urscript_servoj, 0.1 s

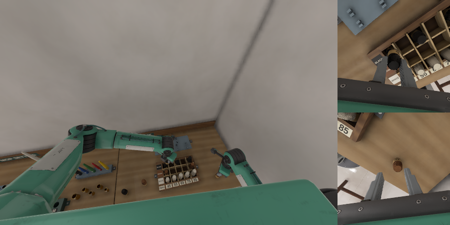R joints -23 24 1 121 23 -97 -39, 314 -350 120, -1 1 -100, 77 -64 -1, 42. L joints 62 12 -108 96 58 -72 53, 415 -31 121, 0 1 -100, -64 -77 0, 25. Torso joints 891. Base. Head -6 47. Camera 133 -12 881, 68 -7 -73, -11 -99 0
servoj([-0.3933, 0.4212, 0.0215, 2.1145, 0.4034, -1.6883, -0.6849]) # right
rq_move(158) # right
servoj([1.0746, 0.2175, -1.8791, 1.6715, 1.0141, -1.2525, 0.9293]) # left
rq_move(198) # left
set_torso([0.891])
set_base([0.000, 0.000, 0.0000])
set_head([-0.1109, 0.8198])

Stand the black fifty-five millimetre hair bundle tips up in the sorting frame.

servoj([-0.4090, 0.4263, 0.0246, 2.0222, 0.3985, -1.5874, -0.7214]) # right
servoj([1.0441, 0.1532, -1.8784, 1.6027, 1.0006, -1.2445, 0.9341]) # left
rq_move(255) # left
set_base([0.000, 0.000, 0.0003])
